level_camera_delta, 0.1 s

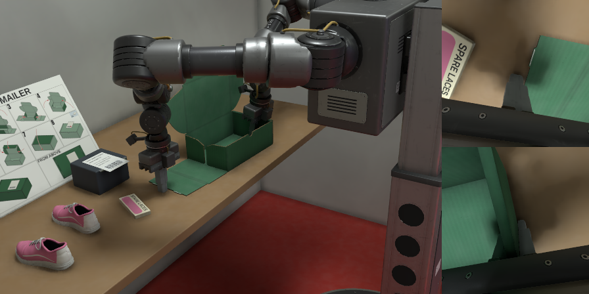R 77 712 1635, -15 98 15, 62 -2 79, 11. L -196 716 1307, -1 100 0, 63 1 78, 0. Base. Camera 730, -2 42 91, 100 5 0

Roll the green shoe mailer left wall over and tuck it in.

R499514504504500504500 L501506507500500500500 B500500500
